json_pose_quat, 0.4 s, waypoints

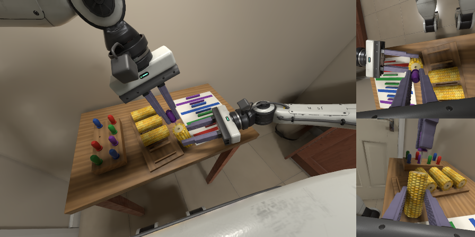R 371 -108 56, 15 93 -34, 99 -16 0, 42. L 378 -66 162, -5 -34 -94, -11 94 -33, 18. Base. Head -16 49. Camera 145 -21 422, 64 -18 -75, -27 -96 0
{"right": {"position": [0.371, -0.108, 0.056], "rotation": [0.370, -0.624, -0.532, -0.437], "gripper": 0.042}, "left": {"position": [0.378, -0.066, 0.162], "rotation": [0.037, 0.052, -0.983, 0.170], "gripper": 0.018}, "base": [0.000, 0.000, 0.000], "head": [-0.272, 0.848]}

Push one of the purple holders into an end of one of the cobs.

{"right": {"rotation": [0.370, -0.623, -0.532, -0.437], "gripper": 0.040}, "left": {"position": [0.377, -0.076, 0.131], "rotation": [0.037, 0.051, -0.983, 0.170], "gripper": 0.009}}
